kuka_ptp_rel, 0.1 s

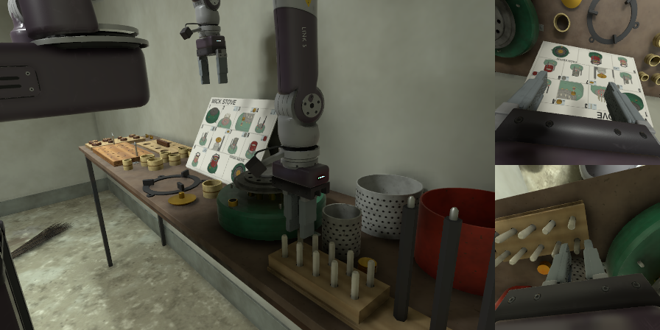R joints 14 38 62 79 -2 2 -12, 343 -258 74, -1 0 -100, 0 100 0, 24. L joints 7 35 4 98 1 43 -8, 486 240 337, 0 -1 -100, 0 100 -1, 94. Torso joints 879. Base. Camera -36 -625 352, 57 77 -28, 80 -60 -6

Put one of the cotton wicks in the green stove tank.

R: PTP_REL {A1 -0.08, A2 -0.12, A3 0.18, A4 -0.23, A5 0.51, A6 0.16, A7 -0.44}
R: GRIP(0.0)
L: PTP_REL {A1 0.01, A2 -0.04, A3 0.01, A4 0.05, A5 0.01, A6 -0.03, A7 -0.02}
